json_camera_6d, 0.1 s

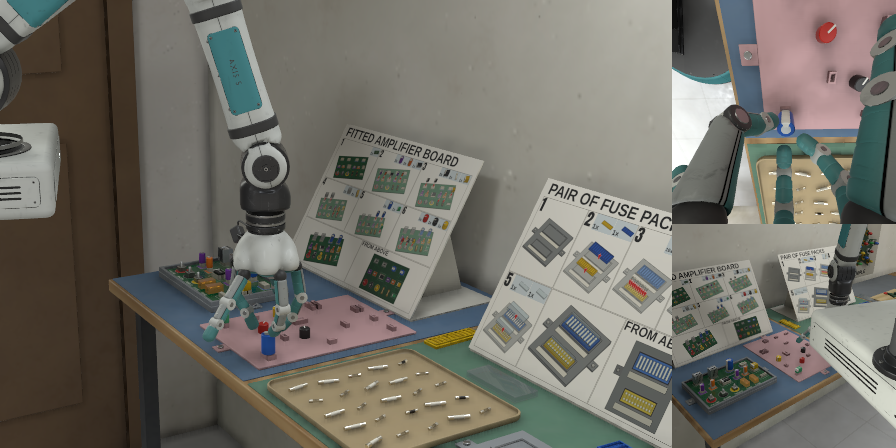R -107 152 1647, -1 96 27, 92 11 -38, 29, tips 0 -23 147, 112 -37 129, 14 18 147, -13 18 147, -112 -36 130. Base. Camera 650, 0 -96 -27
{"arm": {"position": [-0.107, 0.152, 1.647], "rotation": [0.399, -0.242, 0.885, 0.917, 0.112, -0.383], "gripper": 0.029, "thumb": [0.000, -0.023, 0.147], "index": [0.112, -0.037, 0.129], "middle": [0.014, 0.018, 0.147], "ring": [-0.013, 0.018, 0.147], "little": [-0.112, -0.036, 0.130]}, "base": [0.000, 0.000, 0.000]}

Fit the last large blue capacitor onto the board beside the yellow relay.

{"arm": {"position": [-0.105, 0.166, 1.652], "rotation": [0.398, -0.243, 0.885, 0.917, 0.111, -0.382], "gripper": 0.029, "thumb": [0.000, -0.022, 0.147], "index": [0.113, -0.037, 0.129], "middle": [0.014, 0.018, 0.147], "ring": [-0.013, 0.017, 0.147], "little": [-0.112, -0.036, 0.130]}, "base": [0.000, 0.000, 0.000]}
